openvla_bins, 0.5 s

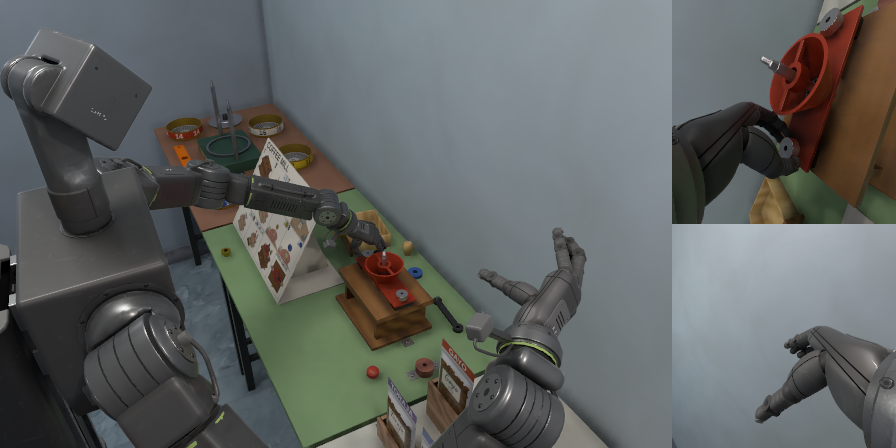R 225 39 691, -16 -50 85, 88 -47 -11, 81, tips 13 -10 103, 18 89 104, 3 90 105, -11 90 102, -24 88 86. L 82 78 1491, 5 61 79, -100 1 6, 29, tips 13 -19 104, 20 -61 105, 5 -61 104, -8 -34 55, -18 -33 50. Base. Camera 1058, -5 -82 -57

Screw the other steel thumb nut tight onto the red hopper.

128 128 128 128 128 128 255 128 128 128 128 128 128 128 128 128 128 128 128 128 128 128 128 128 128 125 75 91 68 128 127 128 128 129 128 128 129 128 128 129 128 128 127 128 128 128 128
